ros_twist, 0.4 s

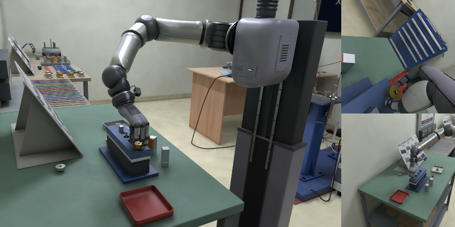R 492 -62 108, 0 0 -100, -12 99 0, 12, tips 13 23 105, 12 60 106, 5 37 62, -8 34 55. Base. Camera 886 547 436, -61 -73 -31, -78 63 5

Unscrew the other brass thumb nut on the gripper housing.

twist: {linear: {x: -0.001, y: 0.001, z: -0.002}, angular: {x: -0.02, y: -0.02, z: 1.58}}
gripper: {position: 0.000}
thumb: {thumb_x: 0.005, thumb_y: 0.035, thumb_z: -0.015}
index: {index_x: 0.006, index_y: -0.047, index_z: -0.015}
middle: {middle_x: 0.000, middle_y: 0.000, middle_z: -0.008}
ring: {ring_x: 0.001, ring_y: 0.001, ring_z: -0.006}
cmd_vel: {linear: {x: 0.000, y: 0.000}, angular: {z: 0.000}}
